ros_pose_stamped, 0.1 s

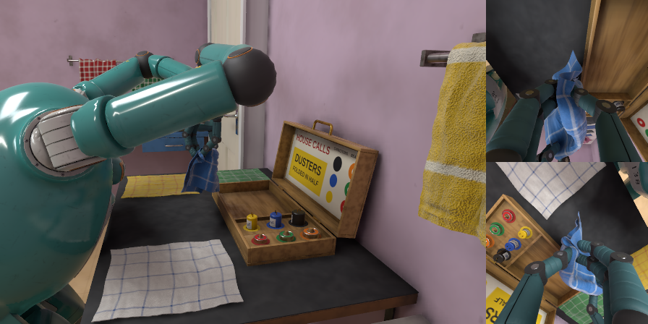R 375 -98 215, -8 -2 -100, -64 77 4, 0, tips 0 4 144, 12 23 145, -12 19 145. L 416 34 163, -10 -33 -94, 96 -26 -1, 0, tips 0 8 147, 12 -6 148, -12 -4 148. Base. Camera 80 -899 413, 44 86 -25, 89 -45 2
right_pose: {position: {x: 0.3745, y: -0.0982, z: 0.2154}, orientation: {x: 0.343, y: -0.938, z: -0.004, w: 0.043}}
right_gripper: {position: 0.0000}
right_thumb: {thumb_x: 0.0000, thumb_y: 0.0040, thumb_z: 0.1436}
right_index: {index_x: 0.0115, index_y: 0.0228, index_z: 0.1454}
right_middle: {middle_x: -0.0115, middle_y: 0.0188, middle_z: 0.1454}
left_pose: {position: {x: 0.4163, y: 0.0341, z: 0.1626}, orientation: {x: 0.782, y: 0.598, z: -0.142, w: 0.101}}
left_gripper: {position: 0.0000}
left_thumb: {thumb_x: 0.0000, thumb_y: 0.0083, thumb_z: 0.1470}
left_index: {index_x: 0.0115, index_y: -0.0056, index_z: 0.1476}
left_middle: {middle_x: -0.0115, middle_y: -0.0044, middle_z: 0.1484}
base: {forward: 0.0000, left: 0.0000, turn_left: 0.000}

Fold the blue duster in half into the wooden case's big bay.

right_pose: {position: {x: 0.3778, y: -0.0974, z: 0.2084}, orientation: {x: 0.403, y: -0.914, z: -0.002, w: 0.033}}
right_thumb: {thumb_x: 0.0000, thumb_y: 0.0047, thumb_z: 0.1433}
right_index: {index_x: 0.0115, index_y: 0.0226, index_z: 0.1458}
right_middle: {middle_x: -0.0115, middle_y: 0.0183, middle_z: 0.1454}
left_pose: {position: {x: 0.4179, y: 0.0438, z: 0.1643}, orientation: {x: 0.784, y: 0.605, z: -0.113, w: 0.080}}
left_thumb: {thumb_x: 0.0000, thumb_y: -0.0013, thumb_z: 0.1433}
left_index: {index_x: 0.0115, index_y: 0.0005, index_z: 0.1449}
left_middle: {middle_x: -0.0115, middle_y: 0.0048, middle_z: 0.1446}
base: {forward: 0.0002, left: -0.0002, turn_left: 0.001}
